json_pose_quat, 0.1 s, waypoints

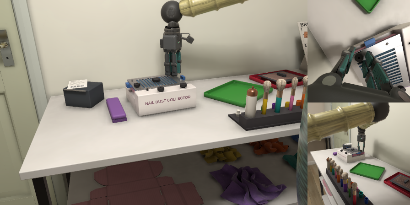R 840 -91 107, 0 0 -100, -58 82 0, 32. Base. Camera -53 512 387, 81 -46 -37, -50 -86 -4
{"arm": {"position": [0.840, -0.091, 0.107], "rotation": [0.002, 0.304, -0.953, 0.001], "gripper": 0.032}, "base": [0.000, 0.000, 0.000]}

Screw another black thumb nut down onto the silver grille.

{"arm": {"position": [0.840, -0.090, 0.107], "rotation": [0.002, 0.328, -0.945, 0.001]}, "base": [0.000, 0.000, -0.001]}
